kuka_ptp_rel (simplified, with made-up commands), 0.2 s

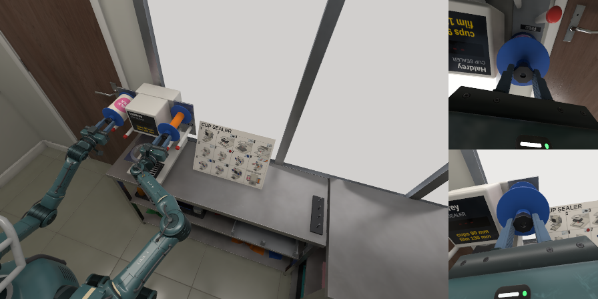R joints 99 29 -103 85 5 -61 -85, 725 -153 316, 99 -11 0, -11 -99 8, 35. L joints 55 8 -21 77 -1 -39 17, 756 156 314, 100 -10 0, 10 99 9, 36. Torso joints 340. Base. Camera 88 -557 1077, 63 12 -76, 22 -98 3

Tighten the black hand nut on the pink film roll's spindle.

R: PTP_REL {A1 -3.44, A2 0.65, A3 4.99, A4 -0.16, A5 -1.91, A6 0.47, A7 9.69}
R: GRIP(0.3)
L: PTP_REL {A1 1.61, A2 3.59, A3 -5.33, A4 -0.06, A5 0.04, A6 -0.05, A7 -6.74}
L: GRIP(26.1)
